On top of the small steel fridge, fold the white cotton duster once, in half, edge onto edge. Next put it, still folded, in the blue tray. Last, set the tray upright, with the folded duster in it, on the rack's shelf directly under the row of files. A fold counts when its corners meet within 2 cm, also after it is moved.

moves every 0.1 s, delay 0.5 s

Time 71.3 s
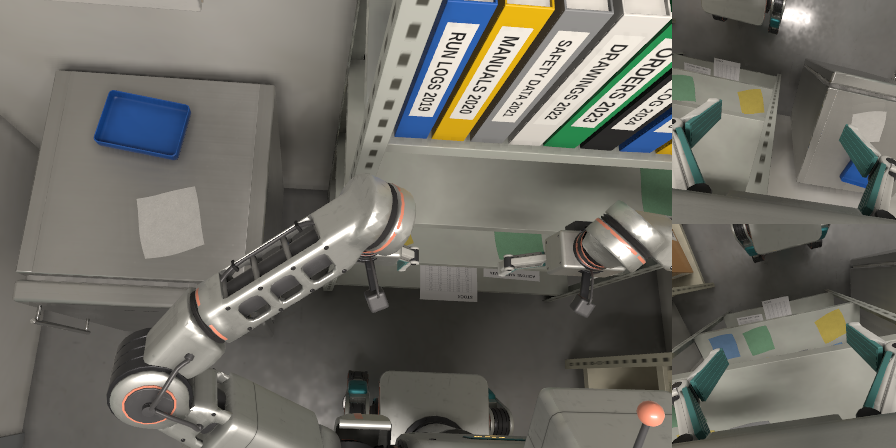C573 R611738298500600500400500504144e692688283 L521715298500600500400500504144e456678253

hold
R500497500e500493497 L500497499
R500490499e500482493 L500490499e501490497
R500480499501500500500e500470489 L500481499e502479494
R500473499e500464488 L500473499501500500500e503470492
R500469500e499462489 L500469499e504466492
R500472501e499466492 L500472501500500500500e503468494
R500475501499500500500e499469494 L500475502e503471497
R500478501e500472496 L500478502e501473498
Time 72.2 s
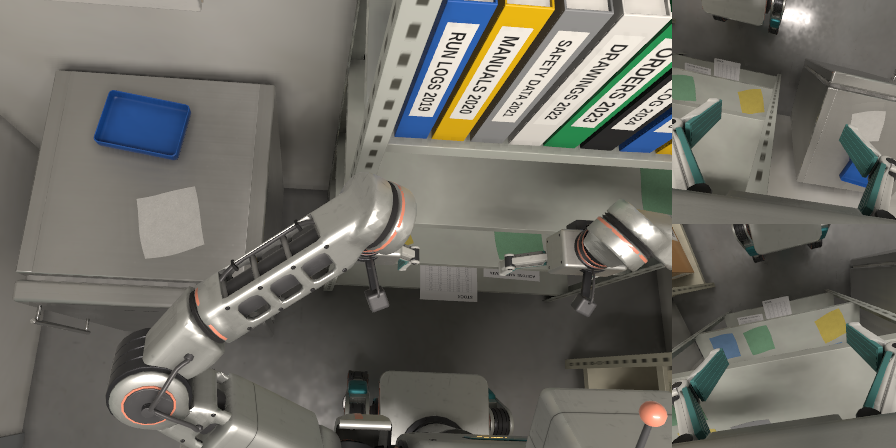C573 R610735298500600500400500504144e692682281 L521712297500600500400500504144e456675252

R500478501e500472497 L500478501e501474499
R500479500e500474498 L500479500e500475499
R500484500e501477500 L500484500e498479500
R500492500
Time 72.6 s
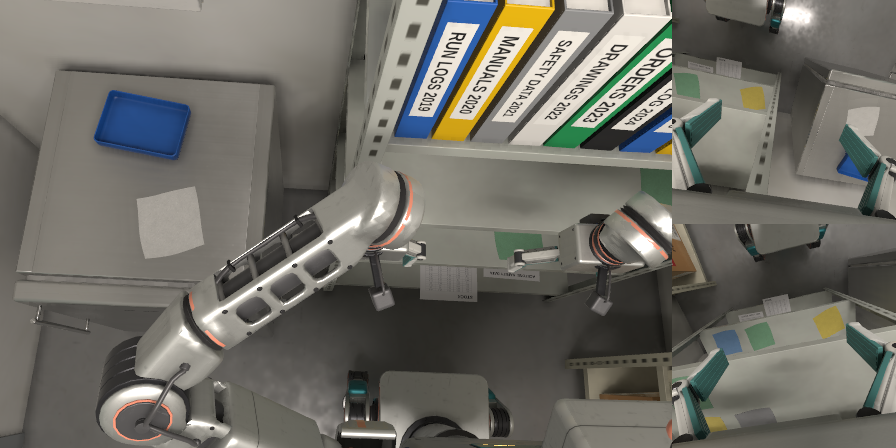C573 R611724298500600500400500504144e692669278 L521701297500600500400500504144e457663250

hold
L500500500
hold
hold
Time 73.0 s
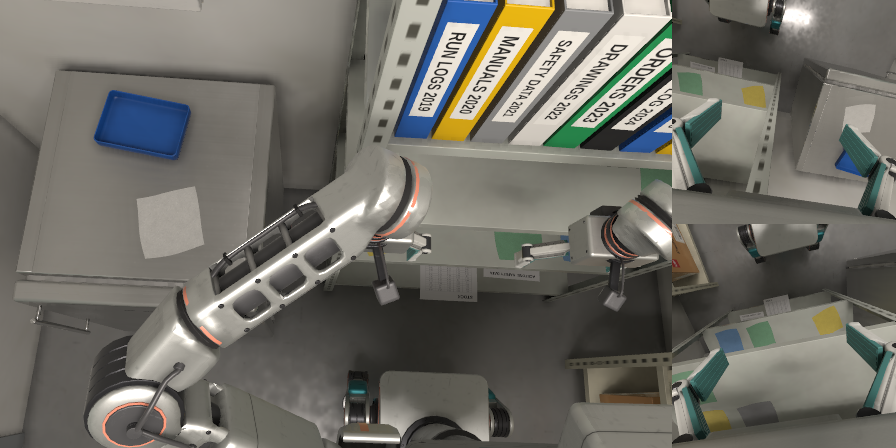C573 R610717298500600500400500504144e692660277 L522694298500600500400500504144e457654249

R500499500
L498502502499499498468
L492510506496495492500
L485519511493491484460
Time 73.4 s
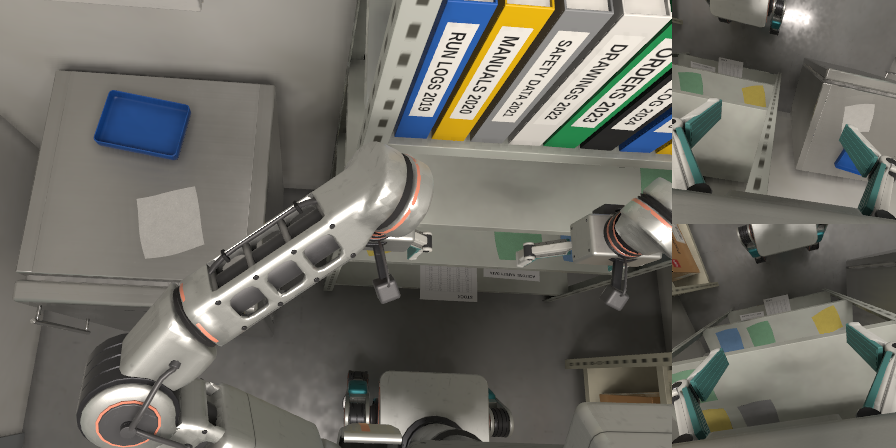C573 R610716298500600500400500504144e692659277 L521693298500600500400500504144e457653249

L477529517491487476460
L472535522489484470460
L469538525489481468460
L468539526489479467471
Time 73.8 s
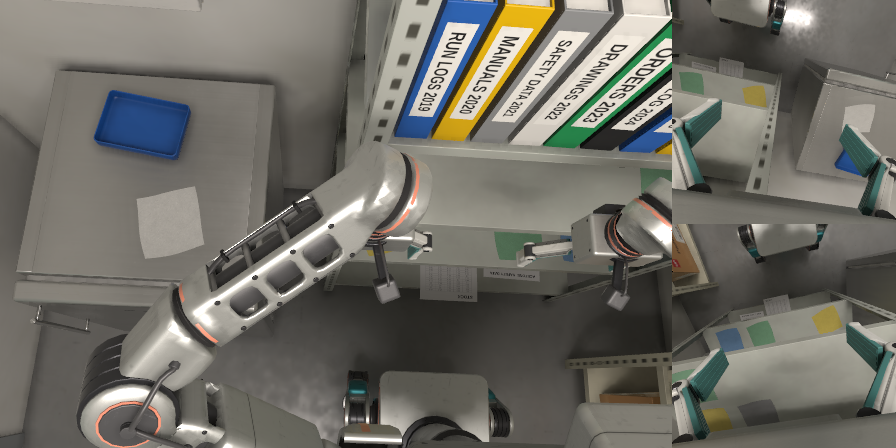C573 R611716298500600500400500504144e692658277 L521694298503600499400504502143e455655249

L467540528490477468500
L465541530491476469500
L463541532492475470500
L462541534493474472500
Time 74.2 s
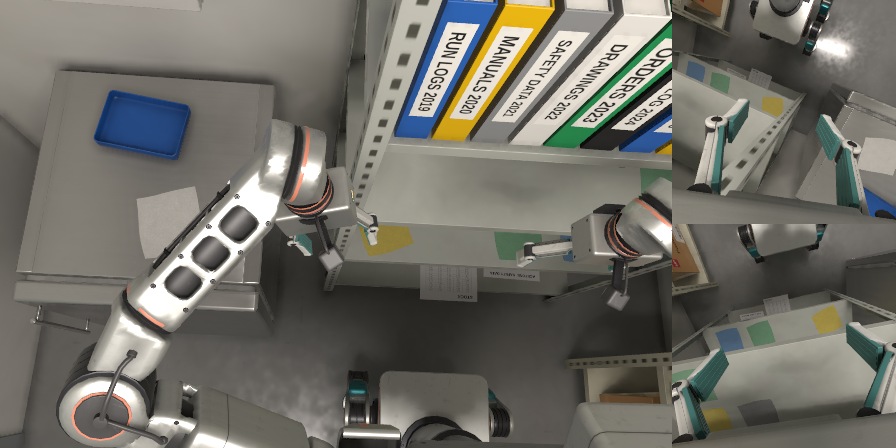C573 R610716299500600500400500504144e692658277 L512706306537592489408535481064e443674248

L462540535495472474500
L461540536496470477500
L460540537496469479500
L460539539497468481500
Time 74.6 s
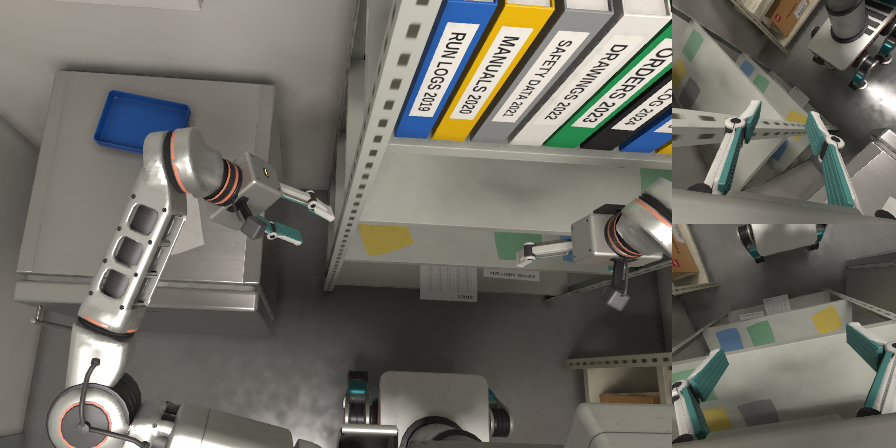C573 R610716299500600500400500504144e692658277 L500720317572569494438561452060e434693240

L459538541497467484500
L459537542498466487500
L459537542498465490500
L459536543498464492500
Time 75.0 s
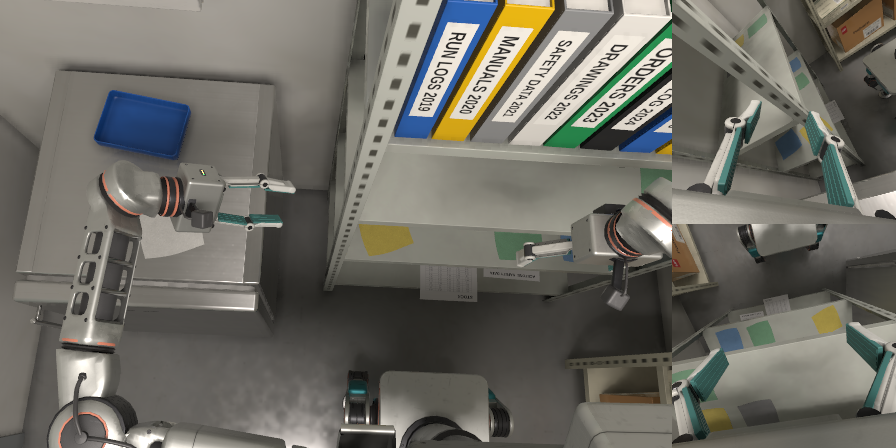C573 R610716299500600500400500504144e692658277 L488733328587547515474570433060e432701235

L458535544497462495500
L459532544497461497500
L463528541497463500500
L466525537497465501500
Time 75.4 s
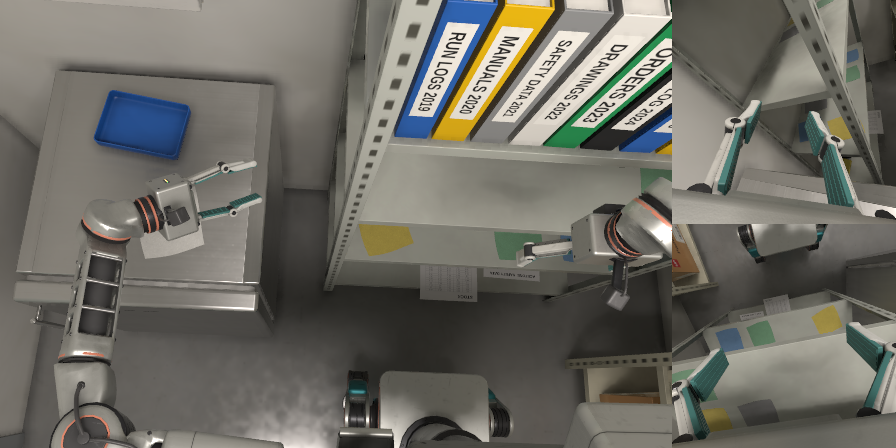C573 R610716298500600500400500504144e692658277 L471749345580530552522567429060e431708230

L475519529497473502500
L486512519498482501500
L493506512499489501500
L496504509499492501500
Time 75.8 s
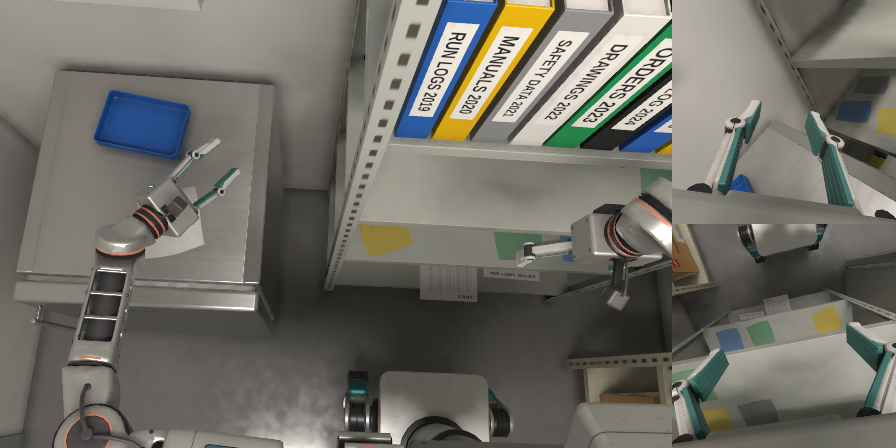C573 R610716298500600500400500504144e692658277 L456761361550529582555563445060e431710230

L496503508499493501500
L496503509499493501500
L495504508499493501500
L493504507499492501500
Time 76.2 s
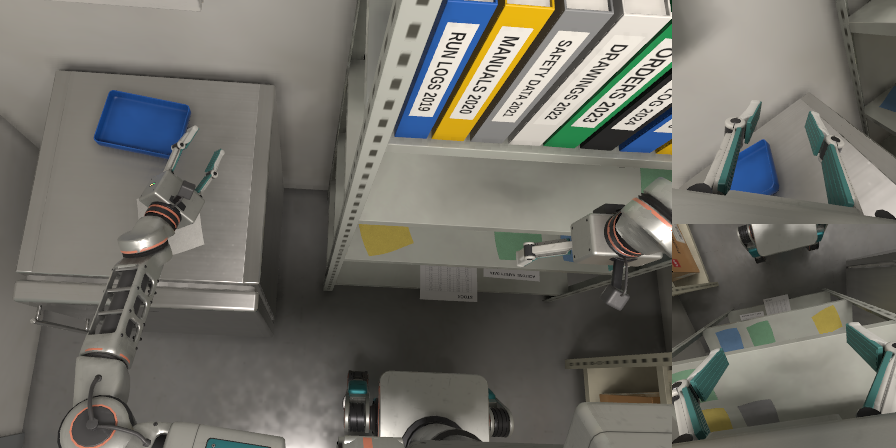C573 R610716299500600500400500504144e692658277 L449767369526532591567562459060e431711232

L492504507499492501500
L492504508500492501500
L491505510500491501500
L485508514499485501500
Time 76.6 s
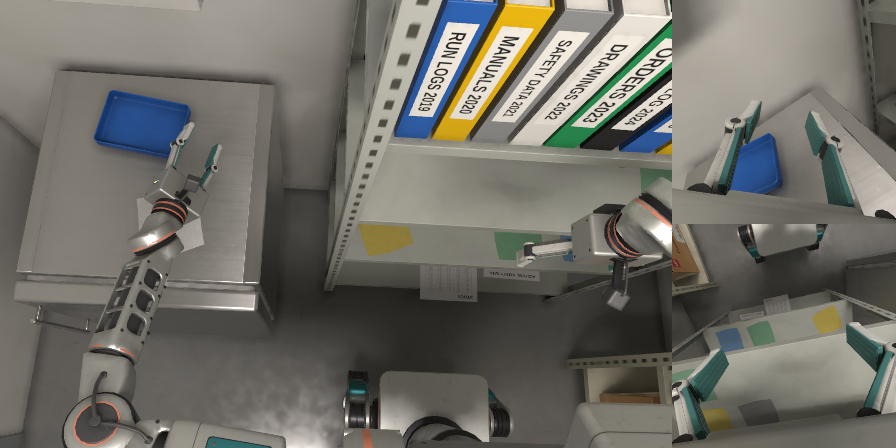C573 R611716299500600500400500504144e692658277 L447768372518534592569562464060e432715233

L482509517498482502500
L486507513498486501500
hold
hold
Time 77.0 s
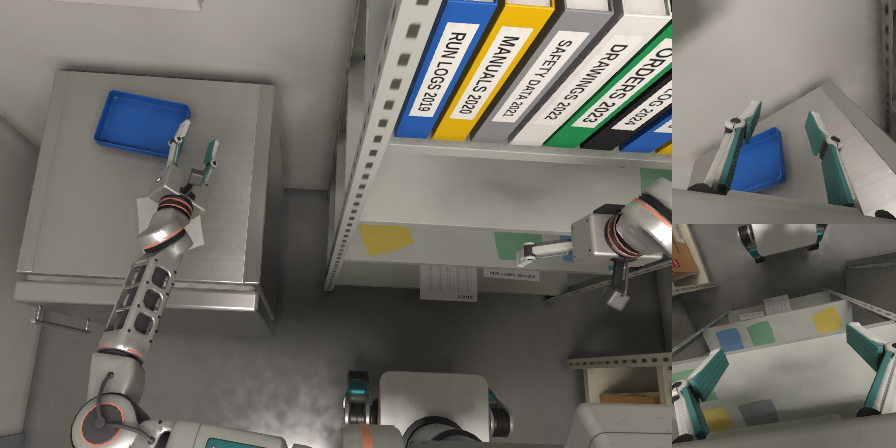C573 R610716298500600500400500504144e692658277 L445770374509535593572563469060e432720233

hold
hold
hold
hold
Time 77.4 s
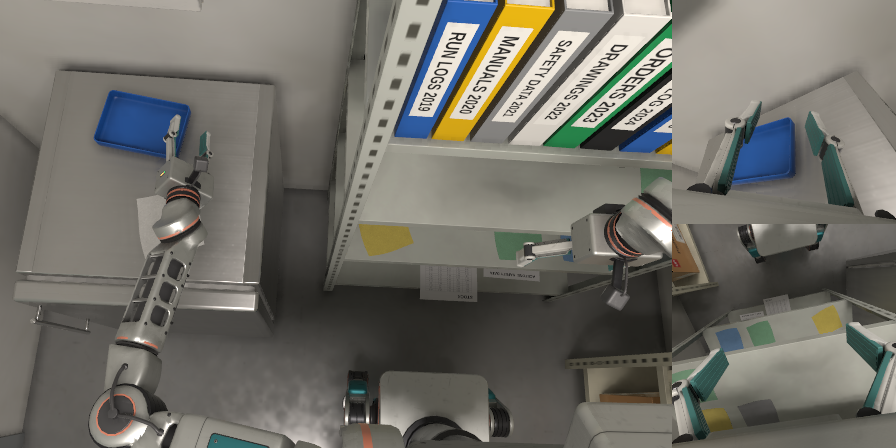C573 R610716299500600500400500504144e692658277 L440773379493537593575563481060e435729237

L500499500
L500498502501499500500
L499496504501497499500
L499494505500495498500
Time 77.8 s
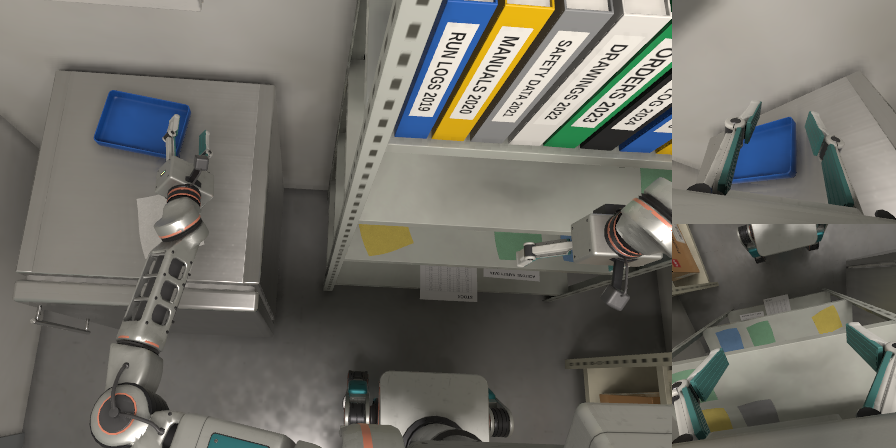C573 R610716299500600500400500504144e692658277 L440773379492537592575563481060e436730237

L498490507500494497500
L497488508500492496500e505510507
L496487508500490495500e507515508
L494487506499488494500e509518509
L494487503498487493500e510519510
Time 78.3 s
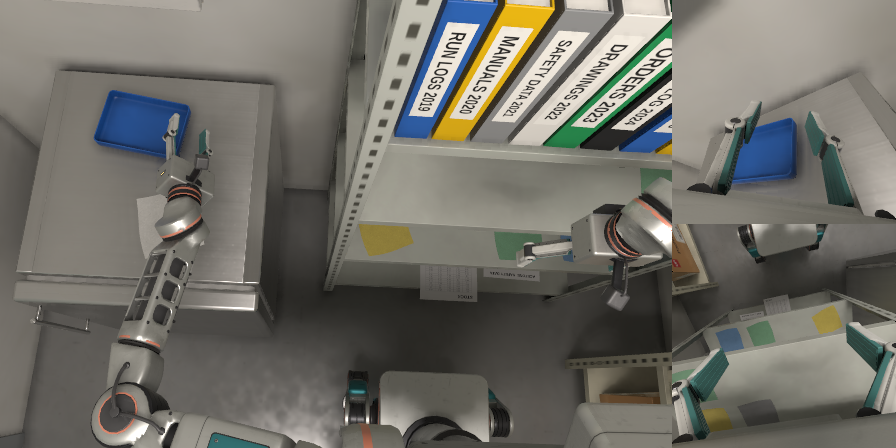C573 R610716298500600500400500504144e692658277 L440772380491537593576563482060e436731238

L493489500497486492500e511520509
L492492496496485490500e513522511
L491495492494485489500e515524511
L490498486493485488500e516525510
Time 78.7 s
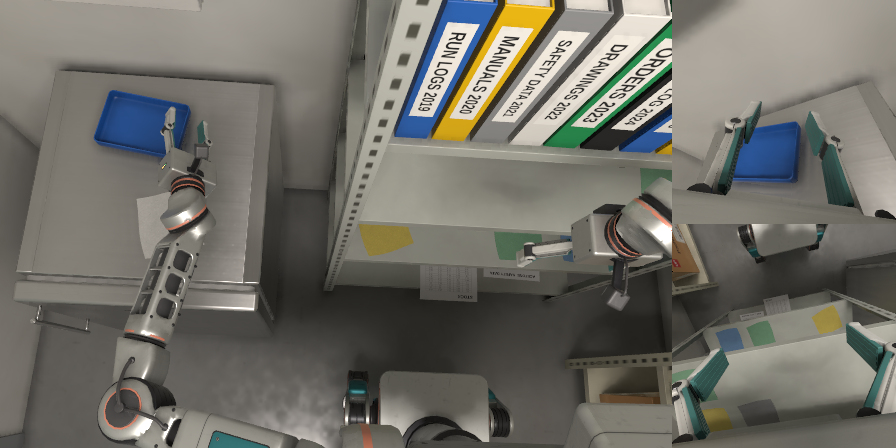C573 R611716299500600500400500504144e692659277 L439768383483538591581559491060e438735241

L491503480491486487500e517526509
L491507475490487486500e518526509
L492511470488488485500e520527508
L493515466487489485500e521527507
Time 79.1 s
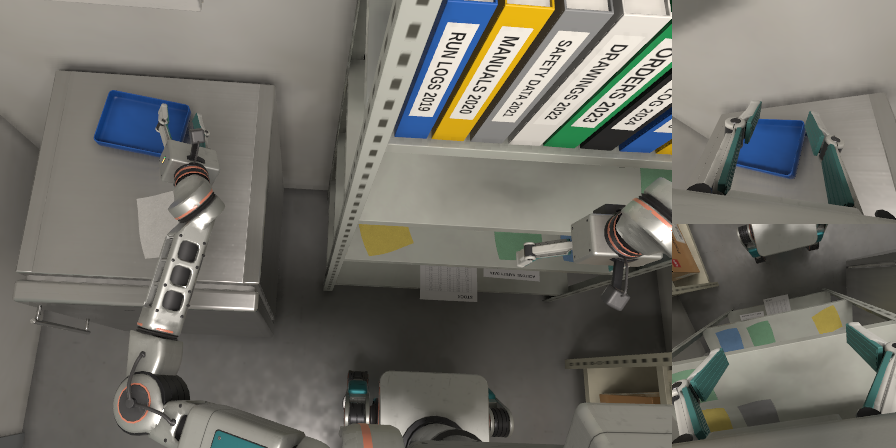C573 R611716299500600500400500504144e692658277 L436764383472544585587549503060e443742244

L494518462487490485500e521526506
L494522459486492485500e521525505
L495523457486493486500e521524504
L496525455486495487500e521523503
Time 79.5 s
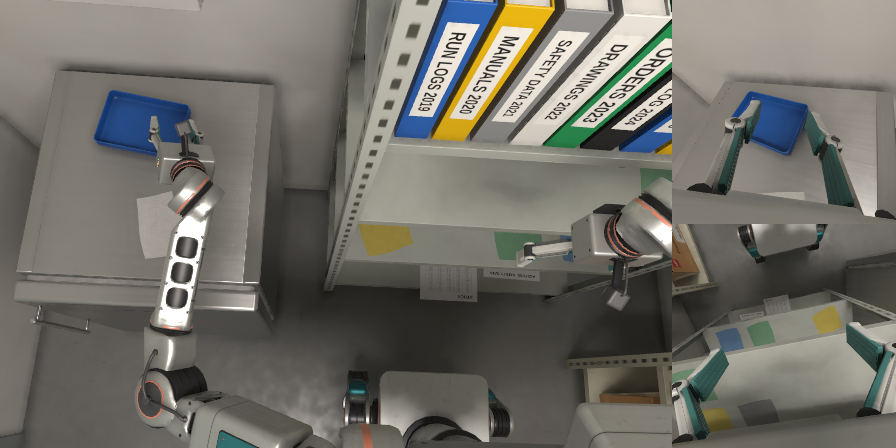C573 R611716298500600500400500504144e692658277 L433765375467559574593535514060e449752247

L497525455487496488500e521521501
L497525456488497489500e520519501
L497524458489498490500e518517500
L498523461490498491500e517516500
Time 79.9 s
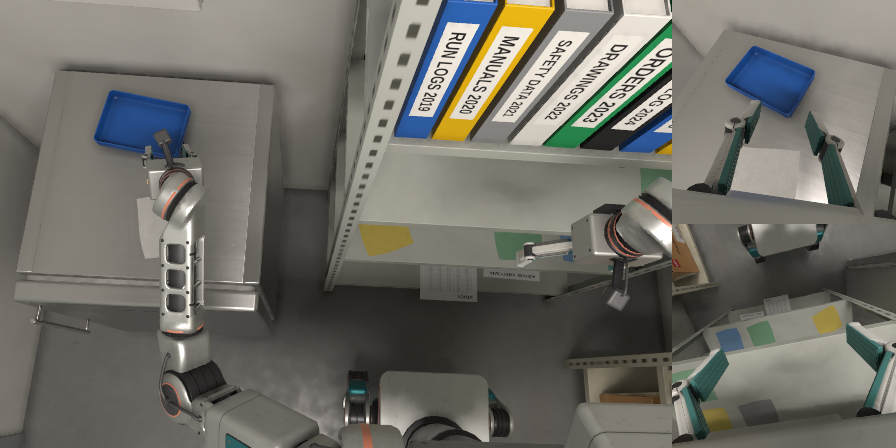C573 R611716298500600500400500504144e692659277 L430771362472575560596520520060e456761248

L498521465491499492500e515513500
L498519469492500494500e513511500
L498516474494500495500e510509500
L499512480495500496500e508507500
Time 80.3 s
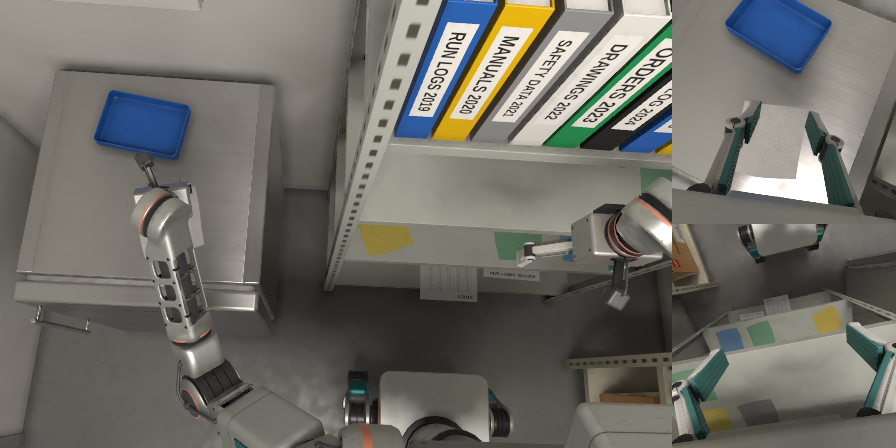C573 R610716298500600500400500504144e692658277 L428780345482587546597509521060e463769247

L500508486e505504500
L500505493498500499500e503502500
hold
hold
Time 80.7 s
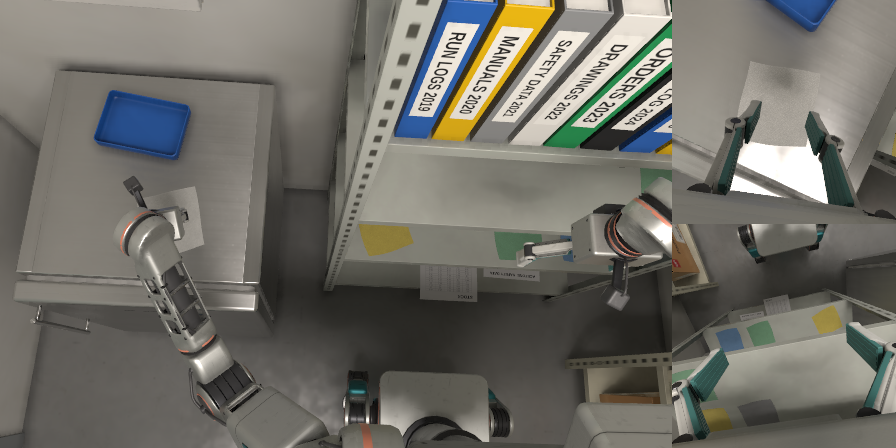C573 R611716298500600500400500504144e692659277 L427788333490592537598502522060e468773246

hold
L497506508
L495513517
L492520525499500500500
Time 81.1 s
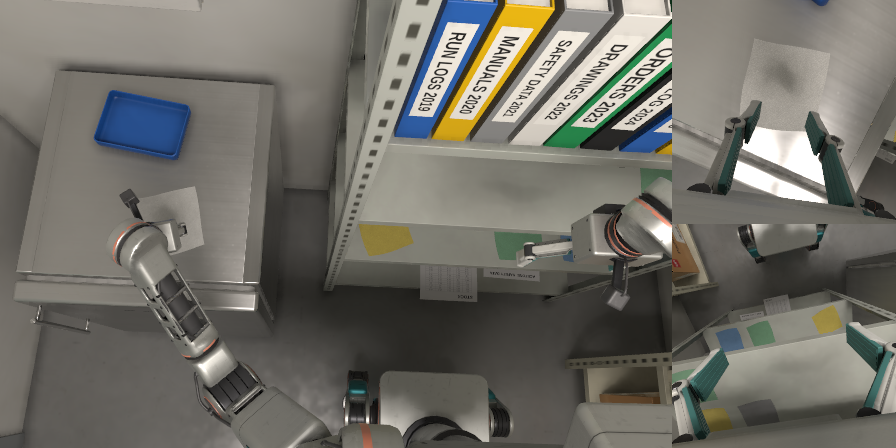C573 R610716299500600500400500504144e692658277 L427790328493594534598500522060e470775246

L491523529
L492523526
L494521521
L496517513
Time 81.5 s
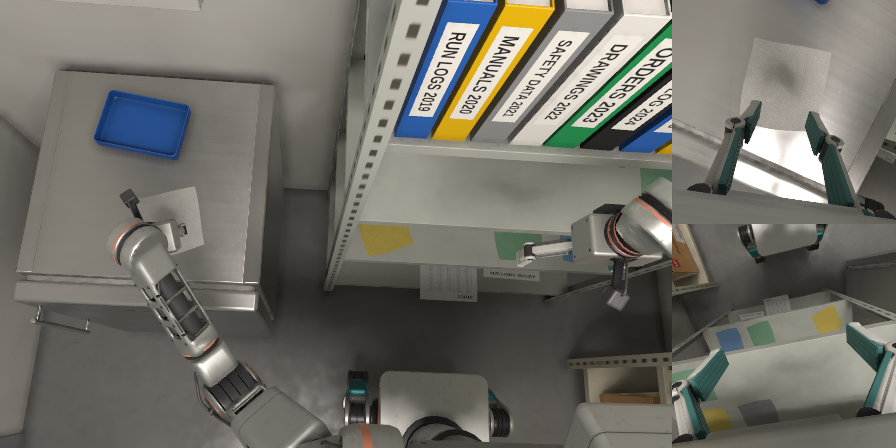C573 R611716298500600500400500504144e692659277 L426792330493594534598500522060e469774247

L498515506
L499513501e503504498
L500511500
L501507500
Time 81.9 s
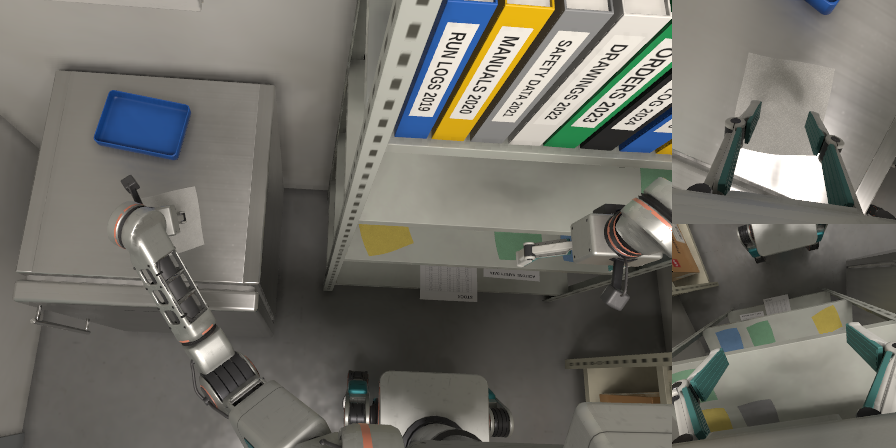C573 R610716299500600500400500504144e692659277 L424800339493594532598500521060e468770251

hold
hold
hold
L500502500
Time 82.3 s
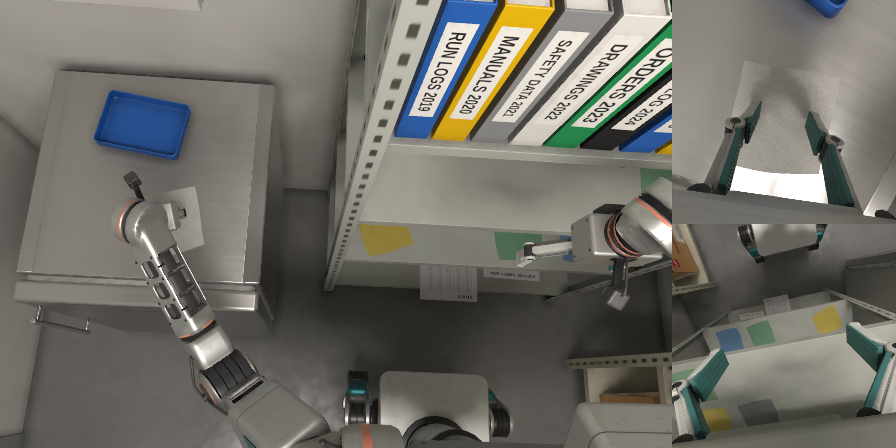C573 R610716299500600500400500504144e692659277 L423805341493594533598500521060e468770251

L500504500
L500504500
hold
hold
